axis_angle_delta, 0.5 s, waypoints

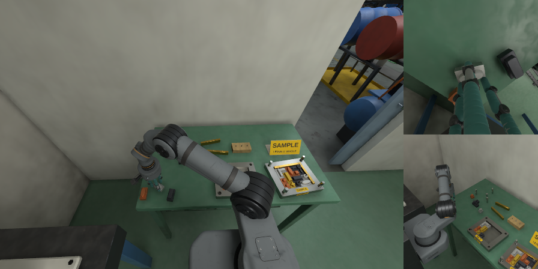R 454 395 858, 0 0 -100, -4 -100 0, 43. Base. Camera 20 165 1695, 70 -3 -72, -4 -100 0

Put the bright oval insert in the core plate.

position: 0.0 0.1 0.0; rotation: 0.74 -0.54 0.40 0.1; gripper: 1.6
base: 0.0 0.0 0.0
